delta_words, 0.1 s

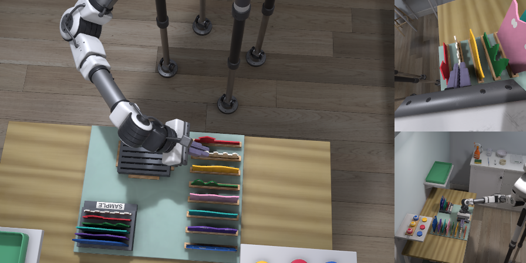R 14 1173 323, 73 68 -5, -7 0 -100, 3. Base. Camera 1234, 0 95 31, 100 0 0

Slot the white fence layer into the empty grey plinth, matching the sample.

R left 26 up 18 away 5 tipaway 0 close 3 B500500500
